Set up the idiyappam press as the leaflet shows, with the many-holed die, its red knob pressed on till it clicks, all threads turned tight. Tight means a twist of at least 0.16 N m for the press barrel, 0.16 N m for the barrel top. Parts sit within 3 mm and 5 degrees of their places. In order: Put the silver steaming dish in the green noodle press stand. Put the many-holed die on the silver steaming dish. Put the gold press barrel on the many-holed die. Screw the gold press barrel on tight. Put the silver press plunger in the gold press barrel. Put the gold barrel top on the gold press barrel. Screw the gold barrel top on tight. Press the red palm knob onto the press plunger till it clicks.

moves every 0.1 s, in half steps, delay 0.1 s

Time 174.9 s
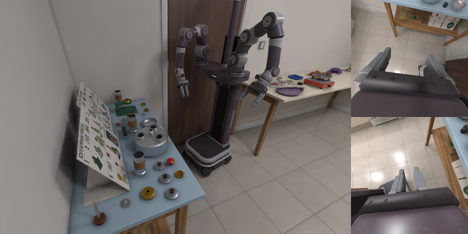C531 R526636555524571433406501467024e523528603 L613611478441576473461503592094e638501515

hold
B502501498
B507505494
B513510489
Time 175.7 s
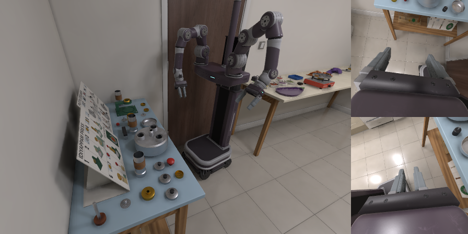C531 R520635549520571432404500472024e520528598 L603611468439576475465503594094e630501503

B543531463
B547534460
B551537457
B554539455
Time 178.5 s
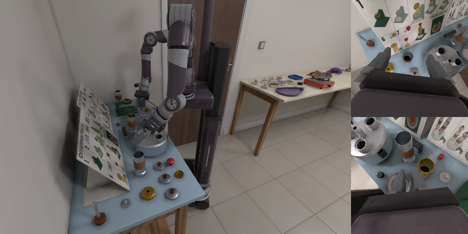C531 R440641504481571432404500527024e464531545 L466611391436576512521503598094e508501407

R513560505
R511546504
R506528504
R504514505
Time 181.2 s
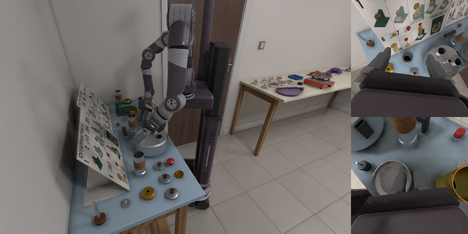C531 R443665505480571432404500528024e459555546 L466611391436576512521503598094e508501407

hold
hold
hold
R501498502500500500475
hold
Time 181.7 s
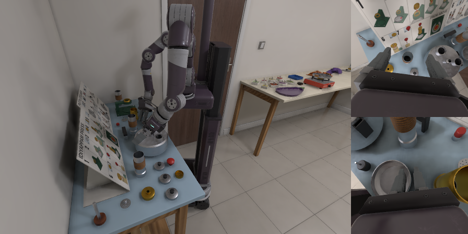C531 R443665505480571432404500528024e459556546 L466611391436576512521503598094e508501407

hold
hold
hold
hold
R501480508
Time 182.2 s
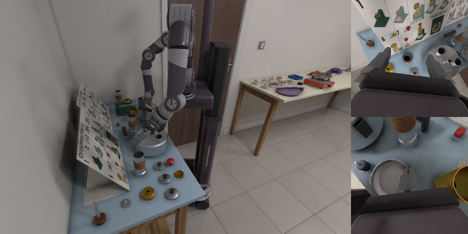C531 R443665505480571432404500528002e459556546 L466611391436576512521503598094e508501407

R499462518498504501500
R492454545498514501500
R484454573500526500500
R480458588499532498500
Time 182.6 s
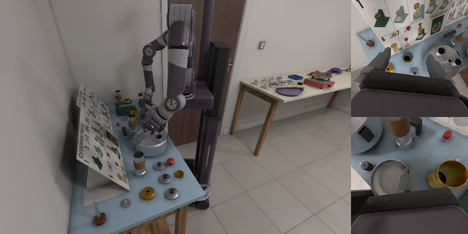C531 R442658512475571434406500535002e460550550 L466611391436576512521503598094e508501407

R480462592499534498500
R476466594500534500500
R472468595500532500500
R471470598502530499500
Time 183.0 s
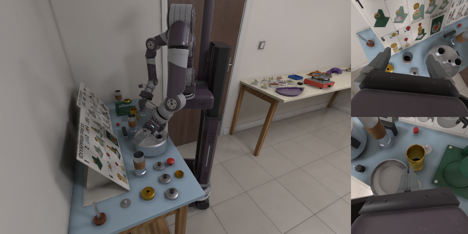C531 R437649533460570442418500557002e465541564 L466611391436576512521503598094e508501407

R472472600502530499500
R470472601500528500500
R468474600500528500500
R463478599502530499500
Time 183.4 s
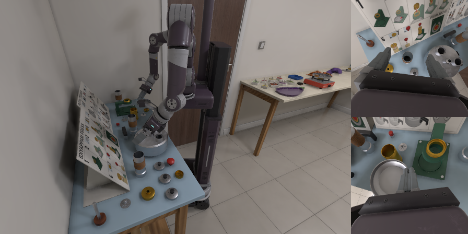C531 R430643554448571451432500573002e470535575 L466611391436576512521503598094e508501407

R462482598502532499500
R467488583500528500500
R471492563500524500500
R481494541500516500500
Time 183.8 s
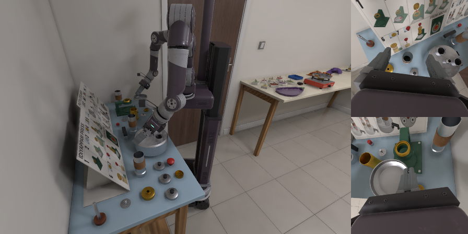C531 R422640573440571463448500586002e472533583 L466611391436576512521503598094e508501407

R491496524500510500500
R494498511
R498498505
R499498503500502500500
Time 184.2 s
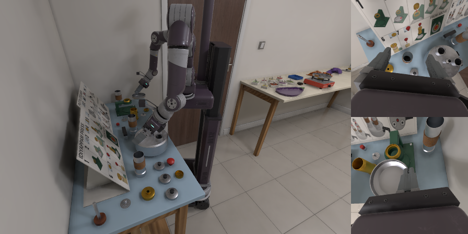C531 R420640577437571467454501589002e472533584 L466611391436576512521503598094e508501407

hold
hold
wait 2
R503518501
R501538502503498501500
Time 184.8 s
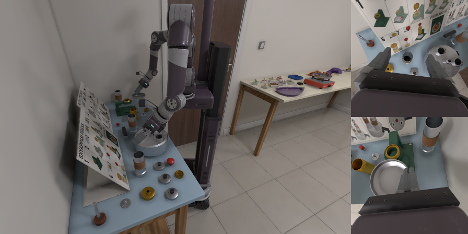C531 R420639577437571468455500589002e472533584 L466611391436576512521503598094e508501407

R494562501503498503500
R484574498503500503500
R466564487
R450544476
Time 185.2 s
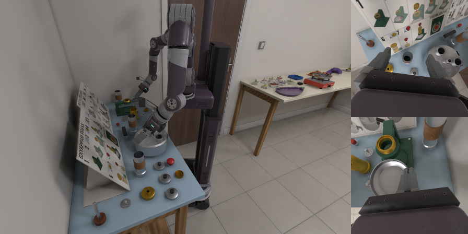C531 R418652577437570468453498588002e469545585 L466611391436576512521503598094e508501407

R443526470
R446514471
R449506474
R457504477
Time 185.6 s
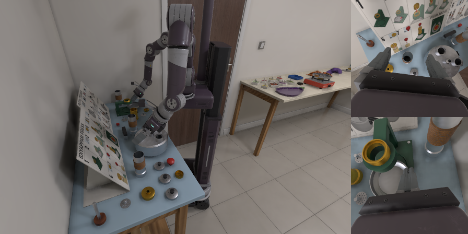C531 R406659571436571469454498589002e461553580 L465611391436576512521503598094e508501407

R469500485
R482498493
R492498497500500500500
R497498497
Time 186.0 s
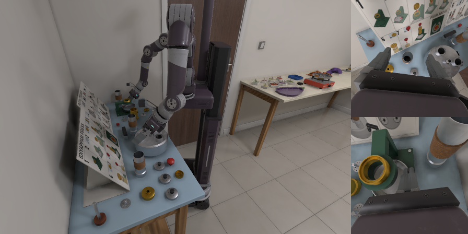C531 R399660567436570469454498589002e458555576 L465611391436576512521503598094e508501407

hold
hold
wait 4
R499502498
R498504496
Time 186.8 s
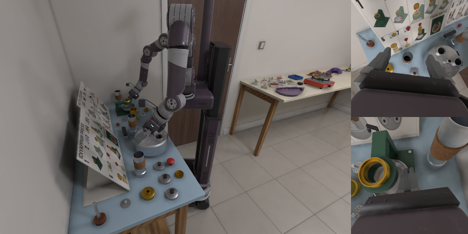C531 R398660567436571469454498589002e457555576 L465611391436576512521503598094e508501407

R497504499
R500504500
R502508499
R502510499
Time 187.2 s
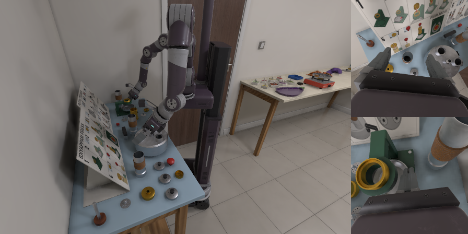C531 R397661567436571469454498589002e457556575 L465611391436576512521503598094e508501407

R500508500501500502500
R503508501
R503498501
hold
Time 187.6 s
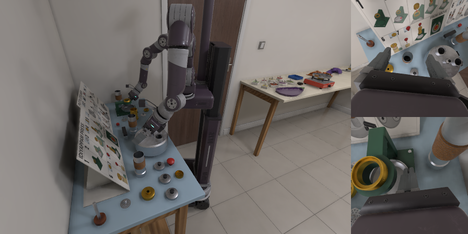C531 R397663566436570469454497589002e457558575 L466611391436576512521503598094e508501407

hold
hold
hold
hold
R503498501500500500510
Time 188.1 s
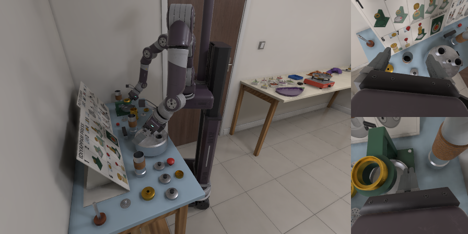C531 R397663566436570469454497589002e457558575 L465611391436576512521503598094e508501407

hold
hold
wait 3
R508484508
R514468516500502500500
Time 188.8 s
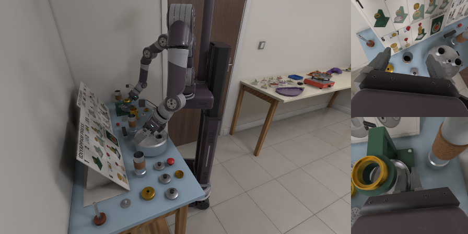C531 R397663567436570469454497589012e457558575 L465611391436576512521503598094e508501407

R526464524500506496500
R542470530502510490540
R567484532504512485540
R586498532505512481540
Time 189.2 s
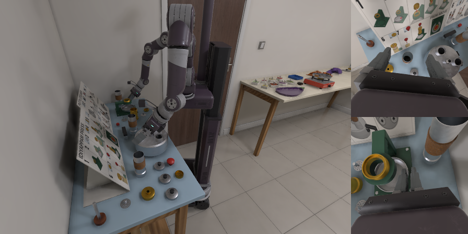C531 R403656571437573472458498591021e460550577 L465611391436576512521503598094e508501407

R596506530506512478513
R594506529506512478500
R579506524505510481500
R560504517504508485500
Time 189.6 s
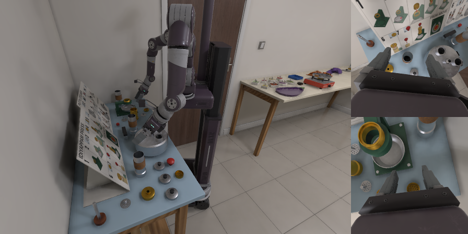C531 R420657577445581480465499594064e468543580 L466611391436576512521503598094e508501407

R538502512502504490500
R523502507
R511502504500500496500
R505500502
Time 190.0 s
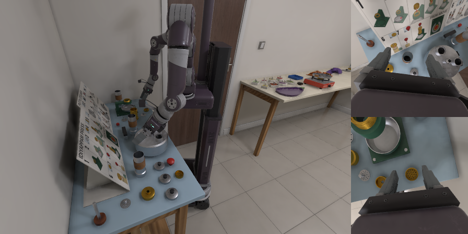C531 R430657581451586485470500595064e471540582 L466611391436576512521503598094e508501407

hold
hold
hold
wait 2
R496516500
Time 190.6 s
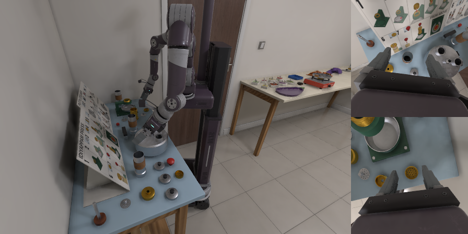C531 R431658581453587485470500595064e471540582 L466611391436576512521503598094e508501407

R491530500501500502500
R491538500
R494536501
R498526501
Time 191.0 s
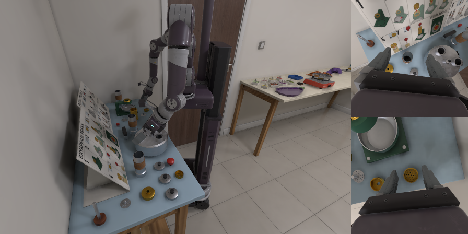C531 R430663581452587485470500595064e469546582 L466611391436576512521503598094e508501407

R500514500
R502508499
hold
hold
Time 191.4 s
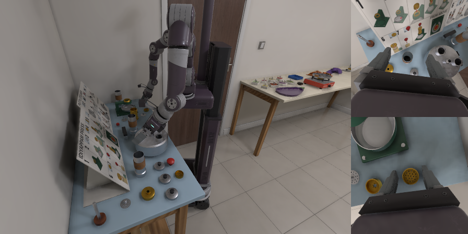C531 R429668581452586485470500595064e469550582 L466611391436576512521503598094e508501407

hold
R501500502500500500466
hold
hold
hold
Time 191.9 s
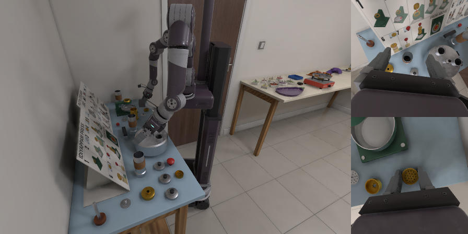C531 R429668581452586485470500595043e469550582 L466611391436576512521503598094e508501407

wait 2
R499478498
R498454496500498500500
R491430489500490500500
R485412480498484501500
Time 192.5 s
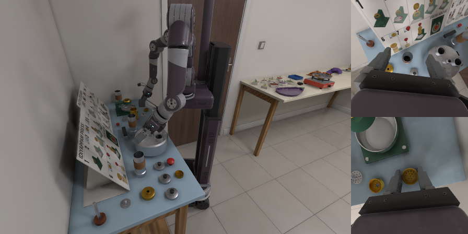C531 R429665581452586485470499595043e469546581 L465611392436576512521503598094e508501407

R478404475498480501500
R472408466498480501500
R459430452498478501500
R447454440500474500500
